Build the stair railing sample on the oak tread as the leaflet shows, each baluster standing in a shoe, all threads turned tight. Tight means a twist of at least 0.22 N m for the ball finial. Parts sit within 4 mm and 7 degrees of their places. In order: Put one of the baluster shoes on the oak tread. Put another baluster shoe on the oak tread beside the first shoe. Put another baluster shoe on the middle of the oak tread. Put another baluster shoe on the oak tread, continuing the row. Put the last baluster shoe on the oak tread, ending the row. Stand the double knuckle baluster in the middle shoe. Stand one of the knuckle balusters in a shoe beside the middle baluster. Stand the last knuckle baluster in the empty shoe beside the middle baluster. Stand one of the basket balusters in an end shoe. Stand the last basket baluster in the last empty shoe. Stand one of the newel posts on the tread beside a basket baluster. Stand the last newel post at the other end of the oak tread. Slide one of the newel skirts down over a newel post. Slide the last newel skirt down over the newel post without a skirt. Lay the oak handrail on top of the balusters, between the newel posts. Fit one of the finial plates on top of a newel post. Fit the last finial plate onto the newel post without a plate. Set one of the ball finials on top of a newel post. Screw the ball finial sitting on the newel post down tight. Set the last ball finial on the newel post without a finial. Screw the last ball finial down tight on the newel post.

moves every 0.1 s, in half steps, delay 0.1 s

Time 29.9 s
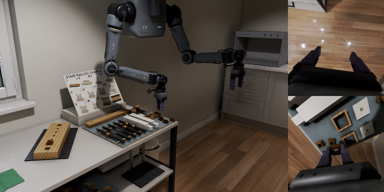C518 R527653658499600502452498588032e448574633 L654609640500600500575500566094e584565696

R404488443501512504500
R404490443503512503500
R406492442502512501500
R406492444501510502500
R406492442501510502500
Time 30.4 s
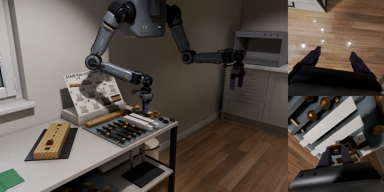C518 R498650641497600504463495593032e417562638 L654609640500600500575500566094e584565696

R406492442501510502500
R405494445501510504500
R406496442499510502500
R406496442501508502500
R404496441501508502500e463464510
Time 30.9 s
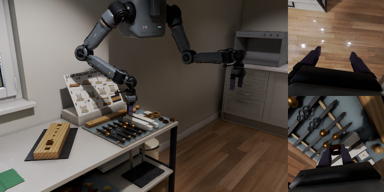C518 R472649625496600505472494596032e403551647 L654609640500600500575500566094e584565696

R405498445501508502500e464464497
R406498442501508502500
R406498442500508500500
R406500442498508501500
R404500443498506501500
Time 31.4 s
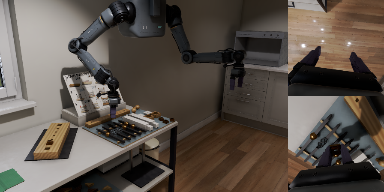C518 R448648611495600505479494597032e395543646 L654609640500600500575500566094e584565696

R406500442500506500500
R406502442498506501500
R406502442498504501500
R406504442498504501500e489480482
R408504442498504499500
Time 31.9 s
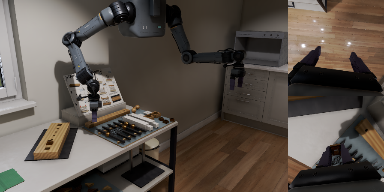C518 R419649593496600504484495599032e388532639 L654609640500600500575500566094e584565696

R406504444498504499500
R404504443498504499500
R405506440498504499500
R408508442
R408508442498502499500
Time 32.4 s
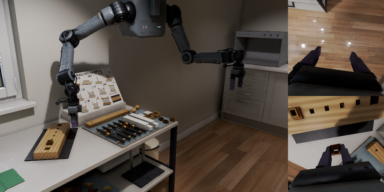C518 R396650579498600503487497599032e387530632 L654609640500600500575500566094e584565696

R408508442496502499500
R408510442496502499500
R413514447498502499500
R443520464
R473528484498500501500
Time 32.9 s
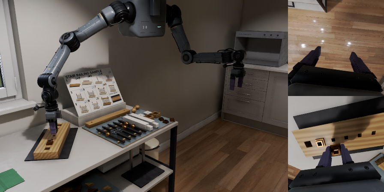C518 R371654563500600500489500599032e394534613 L654609640500600500575500566094e584565697

R491526498
R496514501
hold
hold
hold
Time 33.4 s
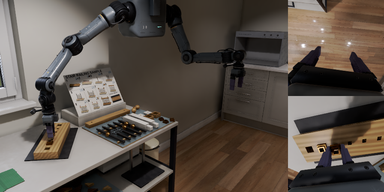C518 R370658563500600500489500599032e397537610 L654609640500600500575500566094e584565697

R500510500
R500518500
R500520500502502499500
R498518501
R500516500500500500500
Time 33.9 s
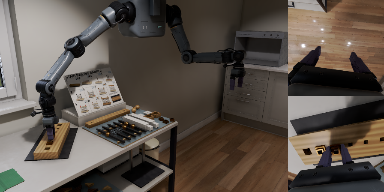C518 R370662563500600501490500599032e402540605 L654609640500600500575500566094e584565697

R500512500500500500510
R500508500500500500509
R499504498
hold
hold
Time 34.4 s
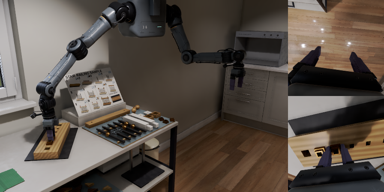C518 R370664563500600500489500599041e406542603 L654609640500600500575500566094e584565697

hold
hold
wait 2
R501478502
R505458505
R526454518503500503500e438464570
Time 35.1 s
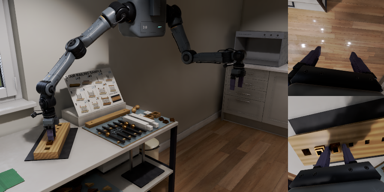C518 R370659564500600500489500599041e399538609 L654609640500600500575500566094e584565696

R556466533505500503504e451474573
R574476546507502504500e466482567
R584484552508502506500
R591488552508502506500
R591492554507502504500
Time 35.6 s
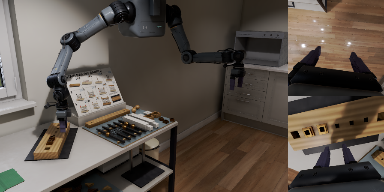C518 R390653575495600507491493599045e390534626 L654609640500600500575500566094e584565696

R591492554507502504500
R591494554507502504500
R592494552507502504500
R592494552
R594494549505502503500
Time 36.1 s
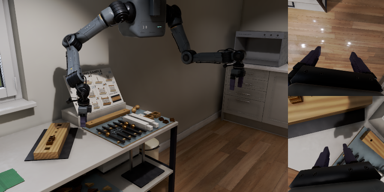C518 R415650590491599512493487599045e391537633 L654609640500600500575500566094e584565697

R592496552e523534515
R594498549504500501500e527538516
R592498552504500501500e530540513
R595498547502502501500
R595500547
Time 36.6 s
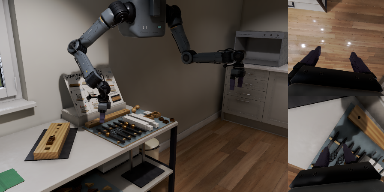C518 R441650603489598515495484599045e399547637 L654609640500600500575500566094e584565697

R595500547
R593500548
R595502547500502500500
R595502547e562546523
R597502547e562544525
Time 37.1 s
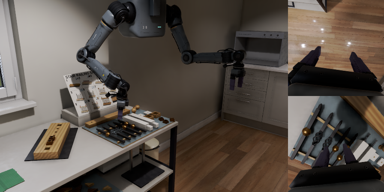C518 R465650615489598515496484599045e409557639 L654609640500600500575500566094e584565697

R595504547498500499500e560538521
R595504545e555532519
R595504545497502497500e553526511
R599506544497502497500e547522496
R596506543495502497500e546522486
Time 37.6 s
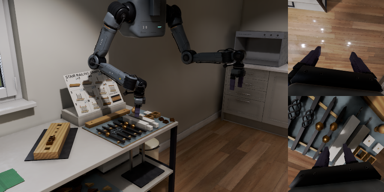C518 R492651628490599513496486599045e425566645 L654609640500600500575500566094e584565697

R596506543495500495500e545518476
R596506543495500495500e549518468
R596508543495502495500e558518462
R598508540495502495500
R598508540494500493500
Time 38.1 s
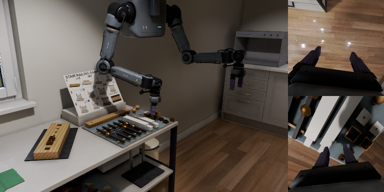C518 R519653639493599508497492600045e439572638 L654609640500600500575500566094e584565697

R598508542494500493500
R596510541494500493500
R596510541494500493500
R582508534495500495500
R561504525495500495500
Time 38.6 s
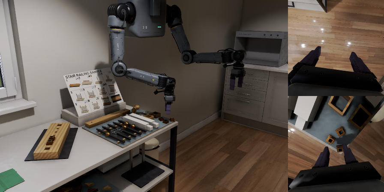C518 R545656650498600502497498600045e462575631 L654609640500600500575500566094e584565697

R535502515
R517502508
R507500502
hold
hold
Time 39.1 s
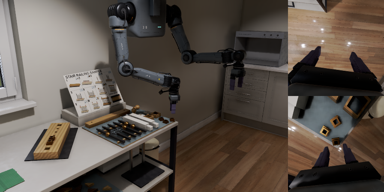C518 R552656653500600500497500600045e471574630 L654609640500600500575500566094e584565697

hold
R500518500500502500500
R498538501
R498554501
R500560500
R500552500
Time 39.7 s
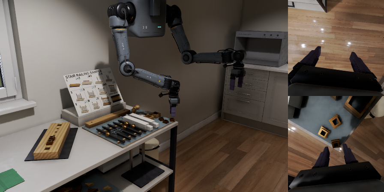C518 R552664653500600500498500600045e474574629 L654609640500600500575500566094e584565696

R498538501
R498520501
hold
hold
R500500500500500500476
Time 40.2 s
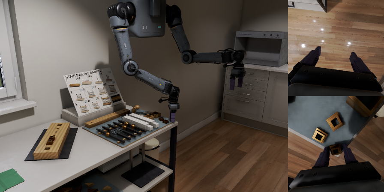C518 R552672653500600500498500600045e478573629 L654609640500600500575500566094e584565696

R500502500
R500502500
hold
hold
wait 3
R500474500
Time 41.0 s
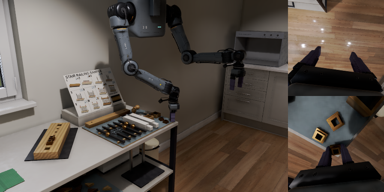C518 R552673653500600500498500600032e478573629 L654609640500600500575500566094e584565696

R498448499
R486426493500498500500
R468418488500492500500
R439440473500484500500
R411470462501476502500
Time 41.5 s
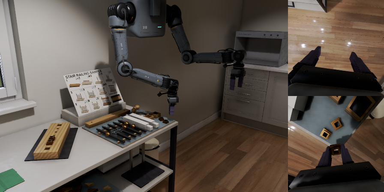C518 R549658652501600500495500600032e468574629 L654609640500600500575500566094e584565696

R399486456499472502500e411490468
R397488457498472501500e411482462
R399488455500474500500e411476462
R397490455501474502500
R399492456501474502500
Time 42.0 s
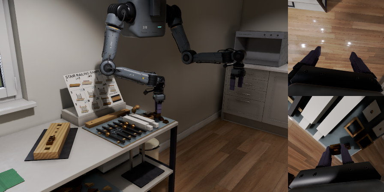C518 R523652641501600500471500596032e443571621 L654609640500600500575500566094e584565696

R399492456500474500500
R399492456500474500500
R399494456500474500500
R400494458500474500500
R399494456500474500500
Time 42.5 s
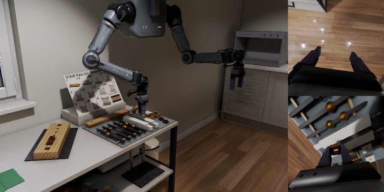C518 R495649629500600500448500586032e421556605 L654609640500600500575500566094e584565696

R397496457502474499500
R397496457500474500500
R399496456500474500500
R401498456500474500500
R399500456500474500500
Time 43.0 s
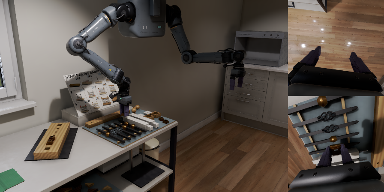C518 R467648617500600500429500570032e406533592 L654609640500600500575500566094e584565696

R397500457500474500500
R397500457500474500500
R399500456500474500500
R400500458500474500500
R399502456500474500500
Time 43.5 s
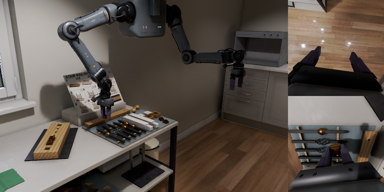C518 R436648604500600501412500548032e399511586 L654609640500600500575500566094e584565696

R397504457500474500500
R399504456498474501500
R400504458498474501500
R399506456500474500500
R399506456500474500500
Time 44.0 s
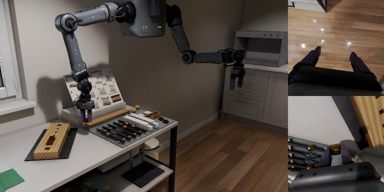C518 R411649594500600500404500527032e398505585 L654609640500600500575500566094e584565696

R399506456500474500500
R400508458500474500500
R400510458500474500500
R400510458498474501500
R406512459498476501500
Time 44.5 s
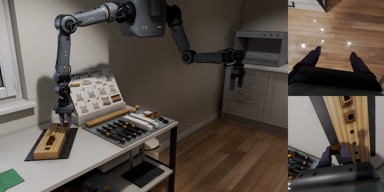C518 R380652581500600500400500499032e397509588 L654609640500600500575500566094e584565696

R439522475501486502500
R475530490501494502500
R495524497
R498512499
R497504497
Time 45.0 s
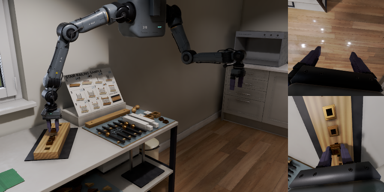C518 R369657576500600500401500489032e397517591 L654609640500600500575500566094e584565697

hold
hold
hold
R500516500498498499500
R500530500
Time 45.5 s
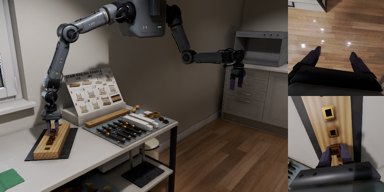C518 R368659575500600500401500489032e397520592 L654609640500600500575500566094e584565697

R501528502
R498514501501500502510
R498506499500500500509
R499504498
hold
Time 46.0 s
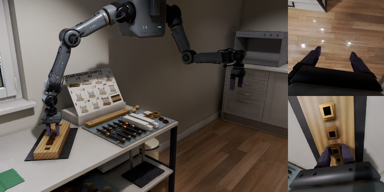C518 R368663576501600499401500489042e398525594 L654609640500600500575500566094e584565697

R502502499
hold
hold
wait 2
R500474500
R507452502
